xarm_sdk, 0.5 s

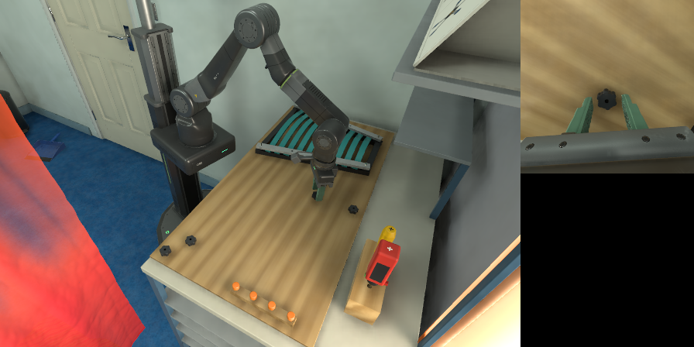R 642 85 37, 0 0 -100, -78 63 0, 42. Base. Camera 1010 -538 745, -53 52 -67, 69 72 1
arm.set_servo_cartesian([642.2, 85.1, 37.0, 179.9, -0.2, -128.9])
arm.set_gripper_position(326)
base.move(0.0, 0.0, 0.0)

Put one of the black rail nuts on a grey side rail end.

arm.set_servo_cartesian([642.3, 84.8, 23.7, 180.0, -0.1, -128.9])
base.move(0.0, -0.1, 0.0)
